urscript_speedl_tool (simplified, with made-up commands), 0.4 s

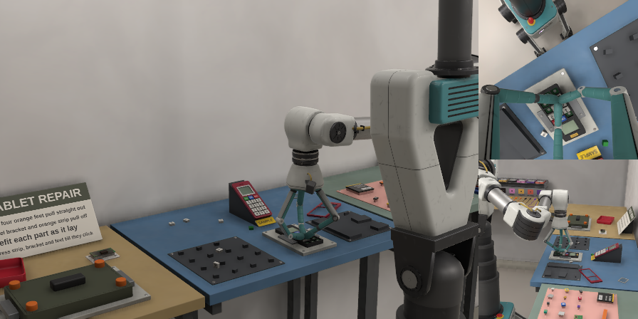R 147 608 1470, 0 100 0, -90 0 44, 0, tips 0 -6 168, 6 4 168, -6 3 168. Base. Camera 608, 0 26 97, 100 1 0

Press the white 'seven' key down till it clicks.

speedl(in_tool([-0.001, -0.001, 0.036, 0.00, 0.00, 0.00]), a=5)
rq_move(243)
set_thumb([0.000, 0.038, -0.032])
set_index([-0.045, -0.027, -0.038])
set_middle([0.045, -0.026, -0.038])
set_base([0.000, 0.000, 0.000])
